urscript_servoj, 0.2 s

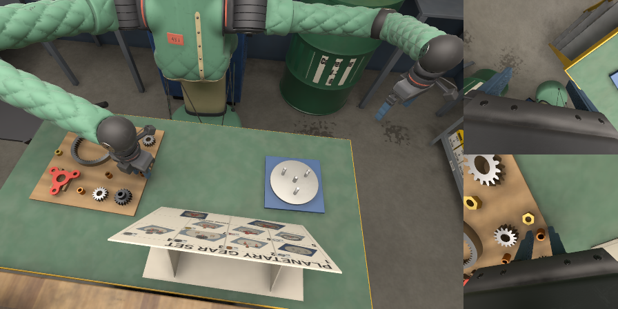R joints 113 36 -110 112 -75 77 -89, 700 -80 24, 0 0 -100, 34 94 0, 30. L joints 128 99 -103 112 -86 114 -135, 495 705 129, 0 0 -100, 50 -87 0, 110. Torso joints 479. Camera 1044 203 746, -50 -1 -86, -4 100 2
servoj([1.9721, 0.6313, -1.9276, 1.9522, -1.3176, 1.3493, -1.5589]) # right
rq_move(185) # right
servoj([2.2336, 1.7211, -1.8039, 1.9555, -1.4993, 1.9955, -2.3566]) # left
rq_move(0) # left
set_torso([0.479])

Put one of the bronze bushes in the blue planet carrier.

servoj([1.9717, 0.6305, -1.9269, 1.9494, -1.3128, 1.3530, -1.5616]) # right
